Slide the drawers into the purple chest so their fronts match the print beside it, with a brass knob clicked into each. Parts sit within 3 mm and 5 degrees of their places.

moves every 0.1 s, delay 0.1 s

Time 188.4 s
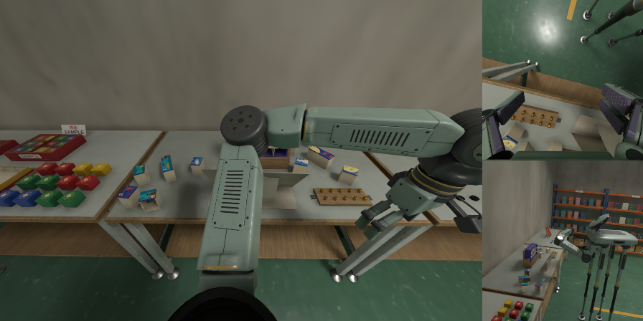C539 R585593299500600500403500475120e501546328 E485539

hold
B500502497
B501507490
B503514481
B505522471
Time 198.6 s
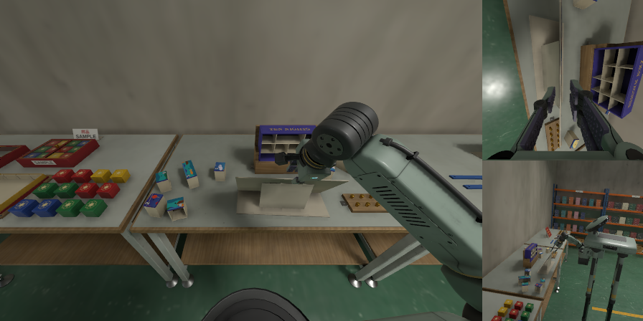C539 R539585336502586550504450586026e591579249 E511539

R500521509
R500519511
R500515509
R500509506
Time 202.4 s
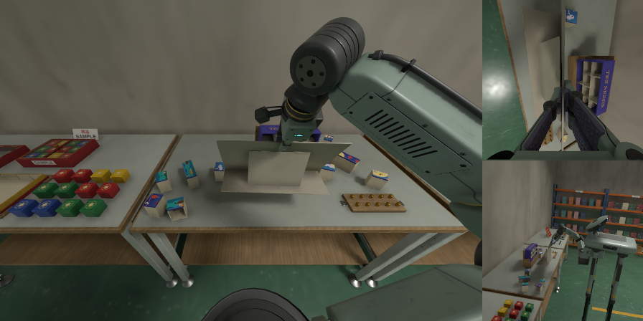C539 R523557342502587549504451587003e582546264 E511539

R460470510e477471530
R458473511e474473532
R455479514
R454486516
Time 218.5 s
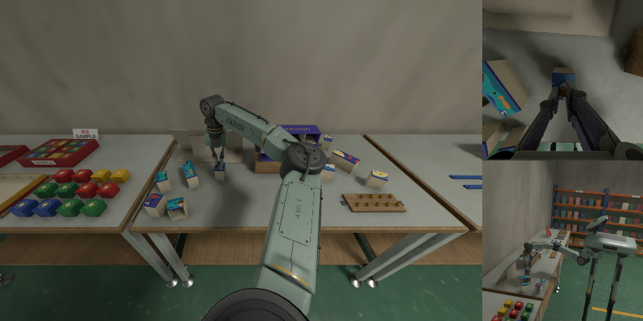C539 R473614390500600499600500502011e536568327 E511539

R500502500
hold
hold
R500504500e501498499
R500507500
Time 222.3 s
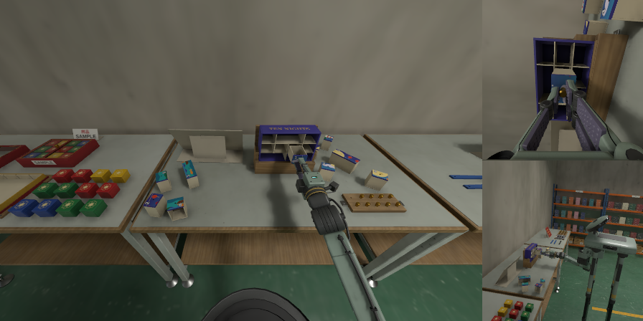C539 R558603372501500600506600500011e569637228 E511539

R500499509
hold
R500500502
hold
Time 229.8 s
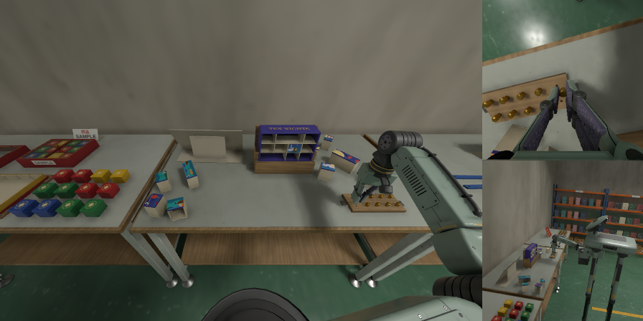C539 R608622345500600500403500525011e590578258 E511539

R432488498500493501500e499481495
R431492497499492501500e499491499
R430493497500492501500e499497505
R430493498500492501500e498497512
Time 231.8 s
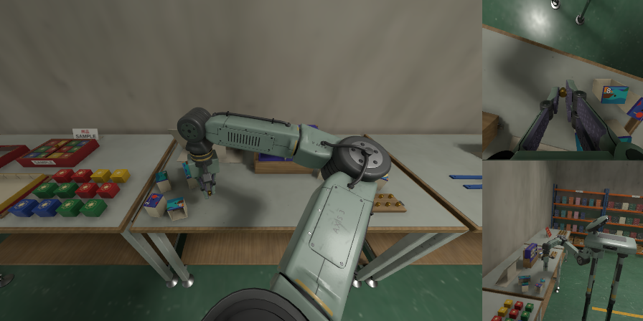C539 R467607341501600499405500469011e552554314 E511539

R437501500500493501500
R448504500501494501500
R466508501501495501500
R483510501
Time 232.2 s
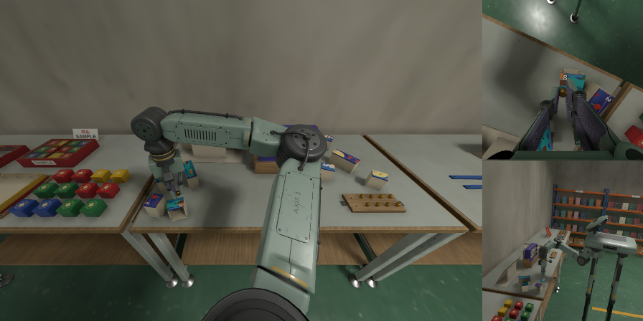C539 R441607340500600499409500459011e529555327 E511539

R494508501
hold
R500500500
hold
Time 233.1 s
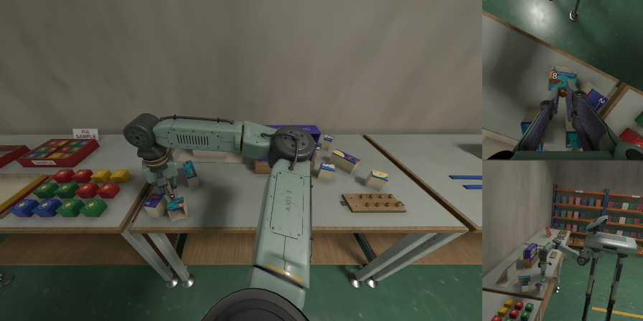C539 R438611339500600500409500457011e527558328 E511539

R500510500
R500509500e500501500
R500506500
hold
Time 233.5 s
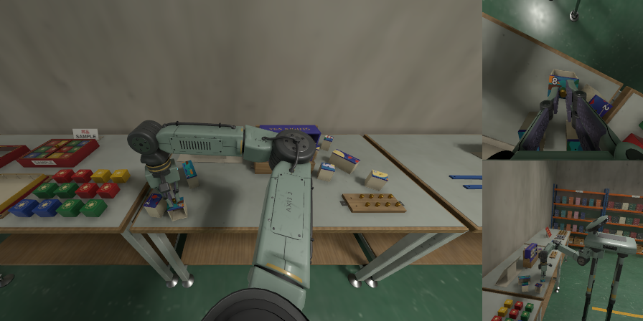C539 R438615339500600500409500457011e528559328 E511539

hold
hold
R501503500
R501507500
R500509500
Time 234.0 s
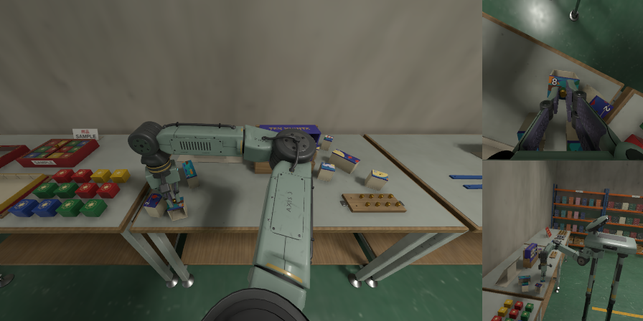C539 R438616339500600500410500457011e528559328 E511539

R500512500
R500513500
hold
hold
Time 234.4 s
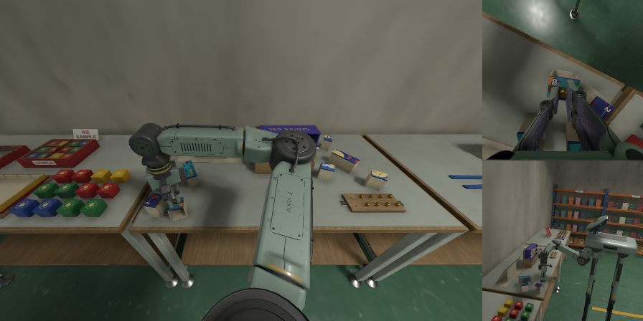C539 R438616339499600501409500457011e528560329 E511539

hold
R500498500
R502486501
R507475505500499500500e504487495
R514470509500497500500
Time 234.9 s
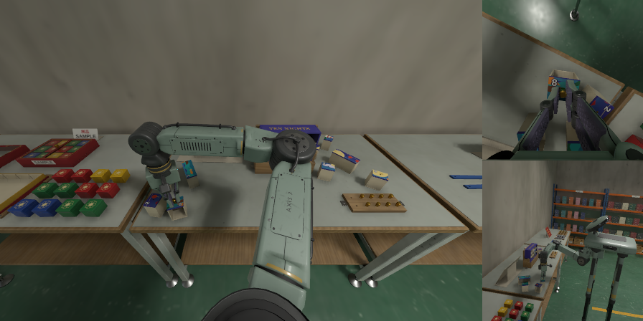C539 R439615339500600500409500457011e528559328 E511539

R527474516500492500500
R539478522500485500500
R548484523501476499500e535505486
R551489522503468499500e536507484
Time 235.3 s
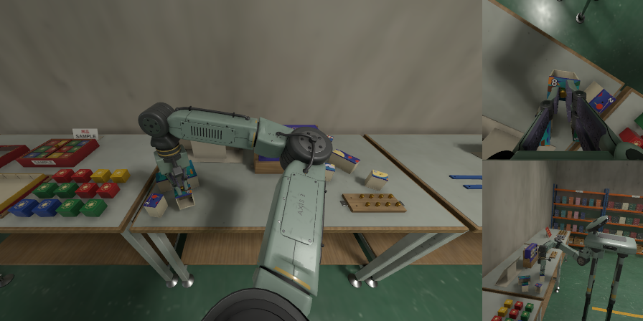C539 R449604345499600500415499447011e536556324 E511539

R552495521507463498500e540510480
R554498520513460497500e545502471
R554501517518459494500e549497462
R555502516523458492500e552503455
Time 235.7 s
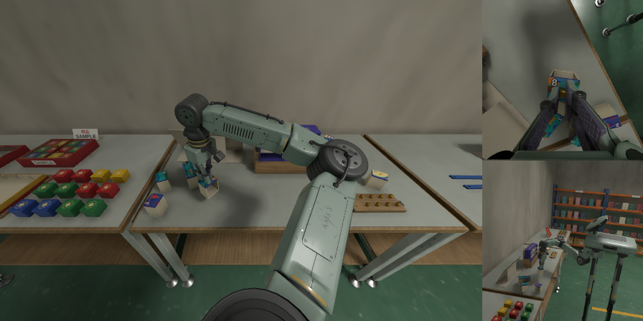C539 R473601354499599513457512411011e558559311 E511539

R554505515525460490500e551516451
R555506514526461488500e551525444
R554507512526463485500e546528438
R554508510527466482500e542531430
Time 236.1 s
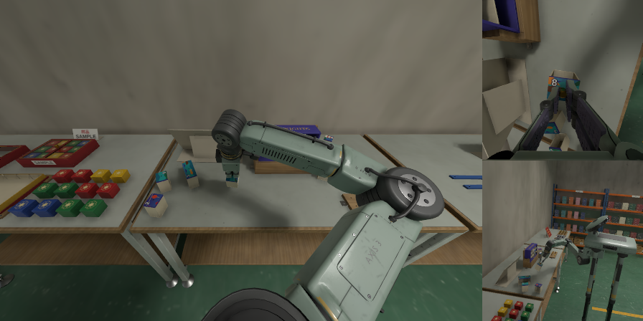C539 R493603360498591542507543410011e574565295 E511539

R555510510527468479500e536535424
R555510509527471477500e528536419
R555511507528475474500
R555511506528478472500
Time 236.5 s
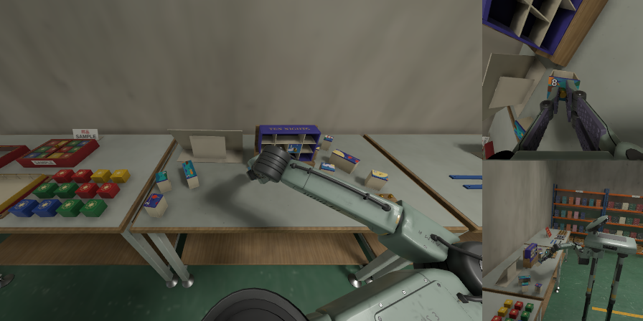C539 R515606364494570572557561445011e589578265 E511539

R554511505528482470500
R556512506528486468500
R554512505527490467500
R552512506526493465500
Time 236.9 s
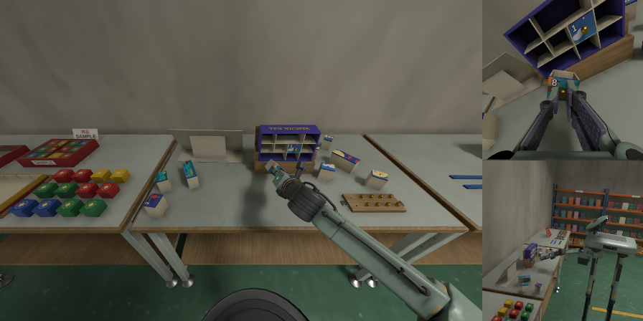C539 R537610366495538592589543487011e589593234 E511539

R545510508524496466500
R533507511519499470500
R520505512513501478500
R510502511508502485500
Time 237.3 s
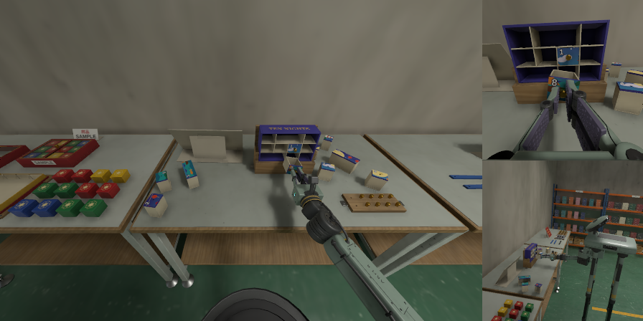C539 R557615370500505600600495501011e580617221 E511539

R503500507504501493500
hold
hold
hold
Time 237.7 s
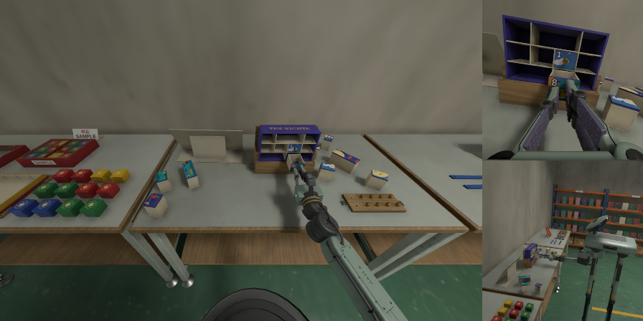C539 R558615372501500600599486499011e579621223 E511539

R500500503
R499500507500501501500
R499500509
R499500509
hold
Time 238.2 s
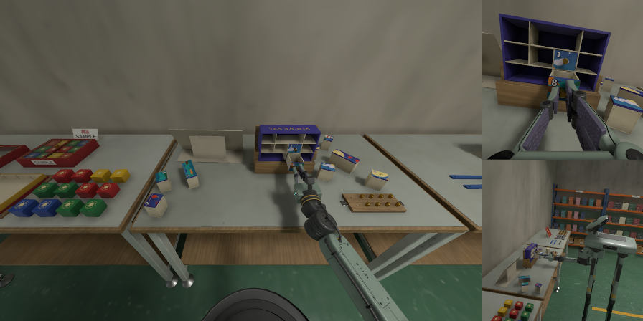C539 R558615374502500600599486498011e579621225 E511539

R500500502
hold
hold
R500500509
R500500517
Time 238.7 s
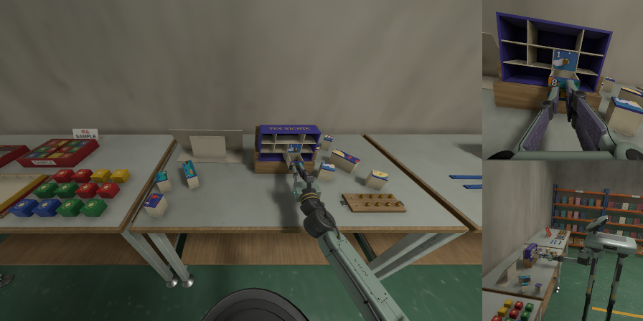C539 R558615376502500600599487498011e579621227 E511539

R500500525
R500500526
R500500526e501503526
R500500522e500503522
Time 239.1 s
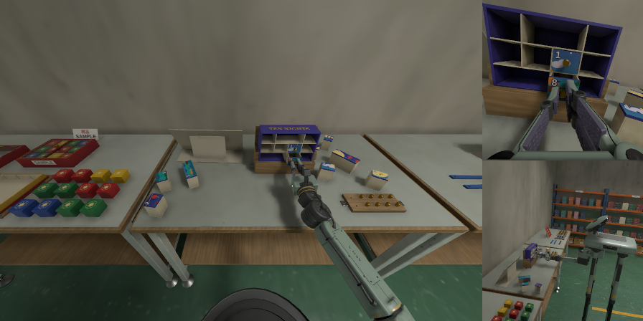C539 R558615385502500600599487499011e581621236 E511539

R500499518e500502518
R500499513500500500500e500501513
hold
R500500503
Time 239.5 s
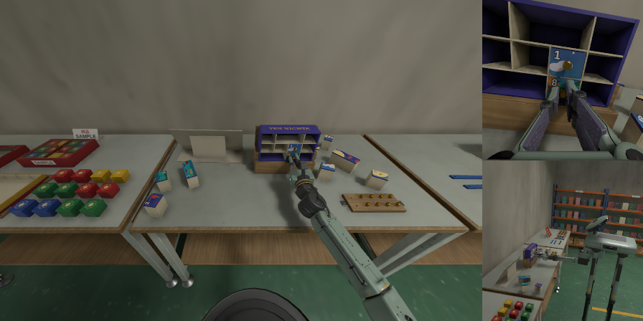C539 R558615392502501600599487498011e581622244 E511539

hold
hold
R500500501500500500510
R500500500
R500500499
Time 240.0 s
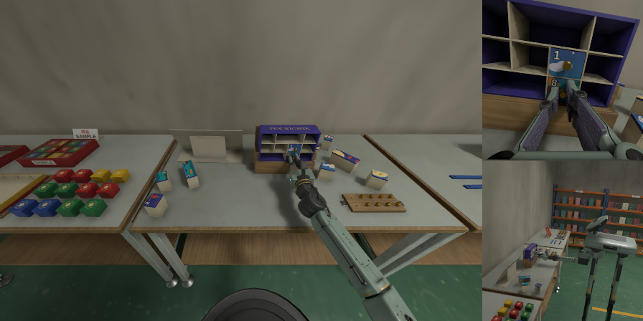C539 R558615392502501600599487499015e581622244 E511539

hold
hold
hold
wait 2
R500500491500500500505
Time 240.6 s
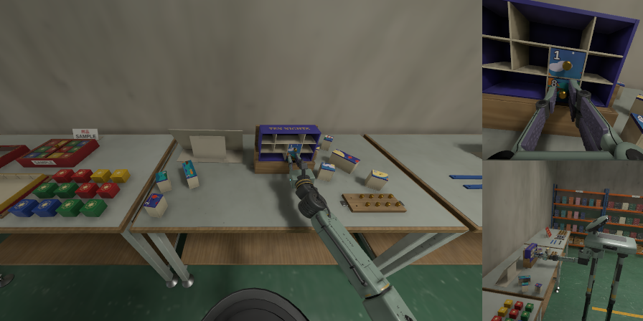C539 R558615392502501600599487499021e581622244 E511539

R501500482500500501500
R507499478498502504500
R515499480494505509500
R527501484489510517500
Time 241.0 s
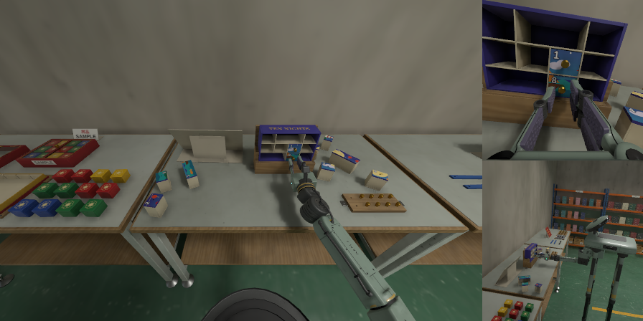C539 R559615386502501600599489498026e581621238 E511539

R537502487484516524500
R542504488481521529500e516453504
R542505486479524532500e513456509
R541507483479526533500e510460511
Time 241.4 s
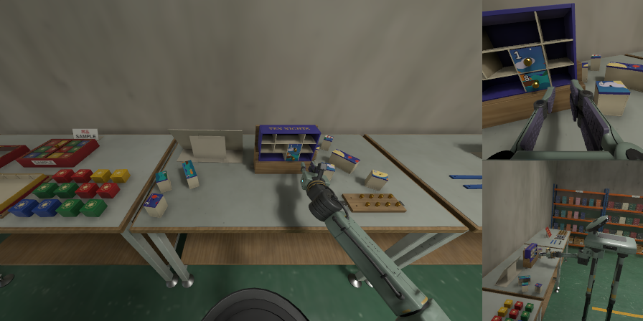C539 R573615380519524595596517477026e587606235 E511539

R539506482481525532500e508462510
R538506480482524531500e505468511
R538505479482523531500
R537505478481521530500
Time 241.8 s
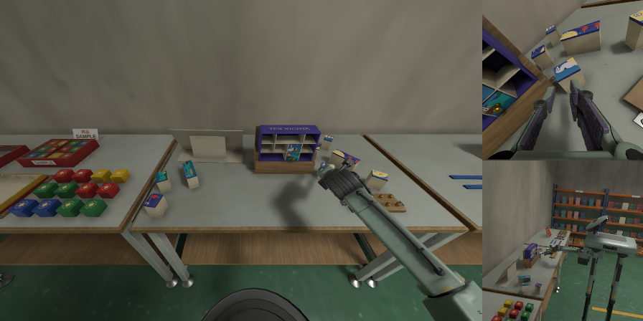C539 R591619371529563572561546435026e590589240 E511539

R536505478481519527500
R535504478480517524500
R535503479478515522500
R536501480477512519500
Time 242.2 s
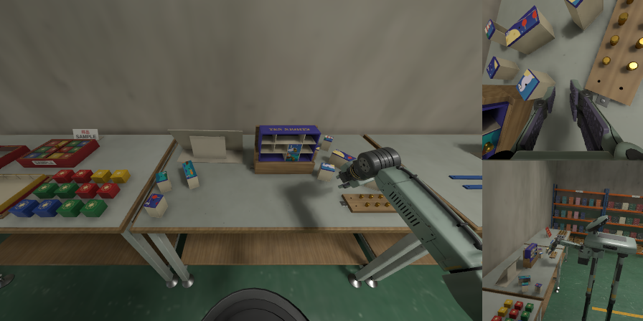C539 R606621362516588544523540412026e591581248 E511539

R536501482476511515500
R534503486477510510500
R527506492479509506500e488483548
R517509496484506502500
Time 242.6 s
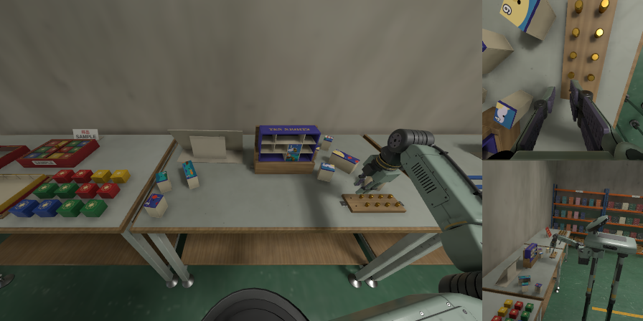C539 R619621356502599516505516401026e589576261 E511539

R508509498490503500500
R503507499495501499500
R501503500498500499500
hold
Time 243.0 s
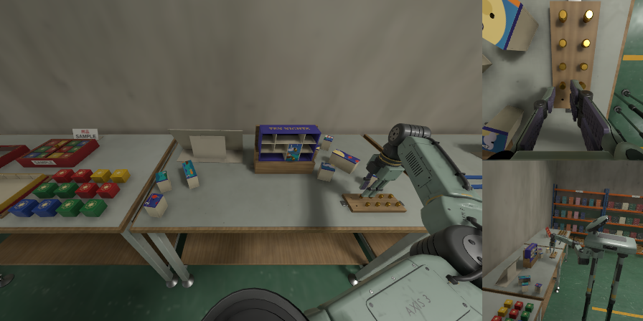C539 R623624355499600500499500400026e586573273 E511539

hold
R501507500
R501513500
R500517500
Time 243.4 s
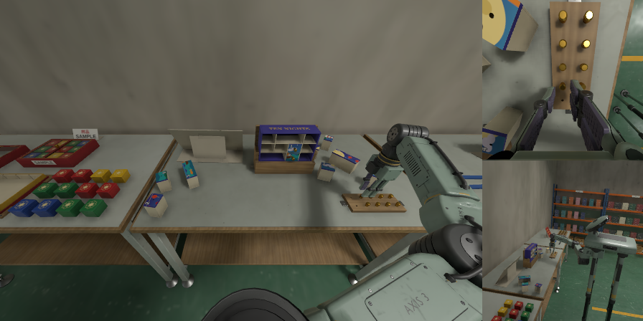C539 R623624355500600500499500400026e586573273 E511539

R500515501
R500510500
hold
R500501500
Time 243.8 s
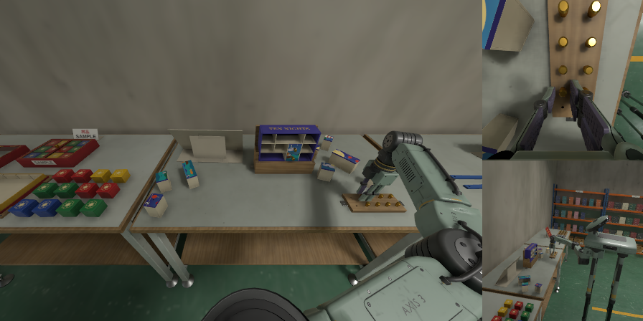C539 R623631355500600500499500400026e586577273 E511539

hold
R500500500500500500474
hold
hold
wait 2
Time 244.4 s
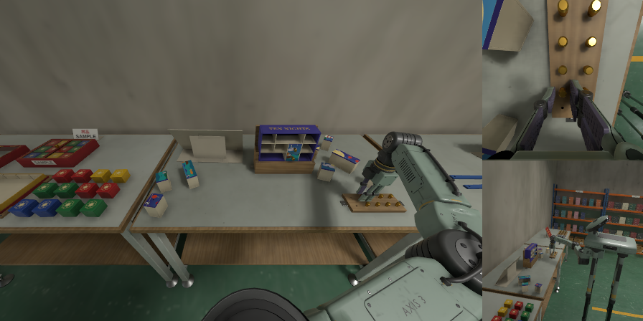C539 R623631355500600500499500400026e586577273 E511539

hold
hold
hold
hold
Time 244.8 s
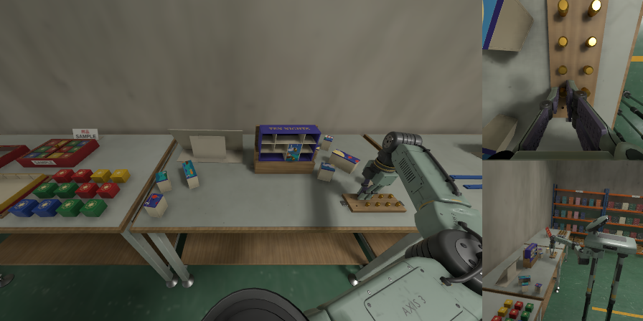C539 R623631355500600500499500400012e586577273 E511539

hold
hold
hold
R500493500
R498485501
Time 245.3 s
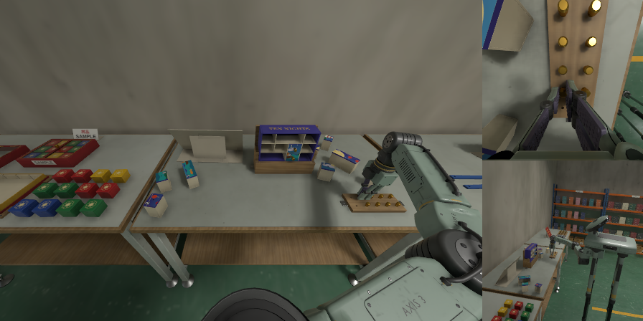C539 R623631355500600500499500400011e586577273 E511539

R486475503500502500500e499485497
R471472505500505500500e500483495
R451475508500512500500e501486493
R436482511500518500500e500490495
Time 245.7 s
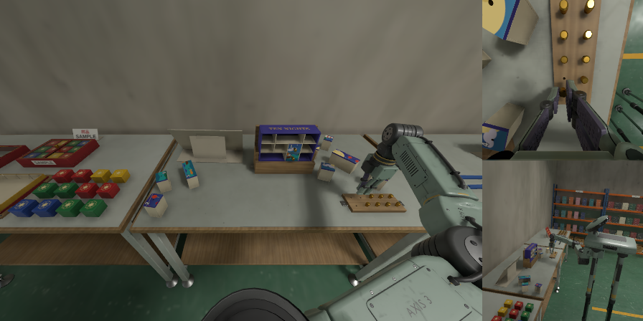C539 R618622356500600500496500400011e586572272 E511539

R428488513499524500500e498492501
R428491512499527501500e497495506
R427493513500529502500e495494513
R426494513500530501500e493494518
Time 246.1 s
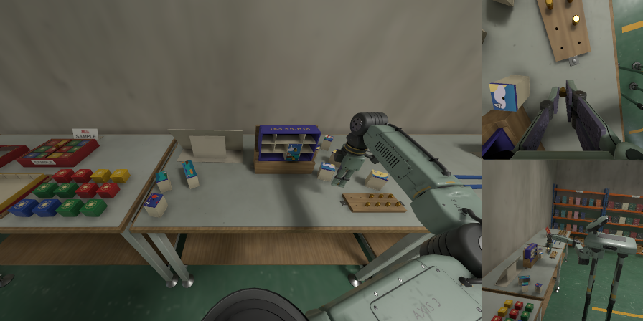C539 R591616361501600500466500406011e586568271 E511539

R428494513500530501500e491493521
R426494513500531501500e489492524
R428495513500530501500e486491528
R426495514500530501500e482490532
